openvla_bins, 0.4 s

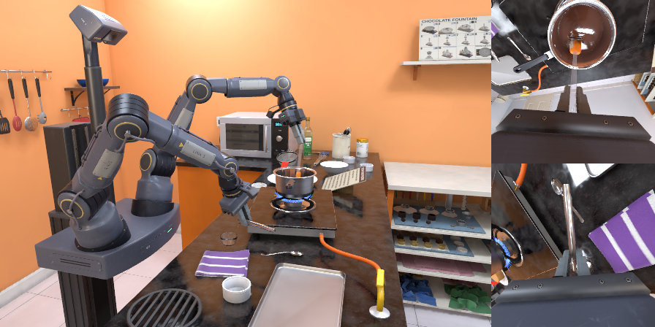R 1 184 1167, 29 80 52, -58 58 -57, 12. L 212 -87 1371, 35 93 -6, 63 -19 75, 11. Base. Camera 1430, -1 -97 -24

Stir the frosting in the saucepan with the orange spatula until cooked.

129 128 128 128 128 128 0 144 121 159 128 128 128 0 128 128 128
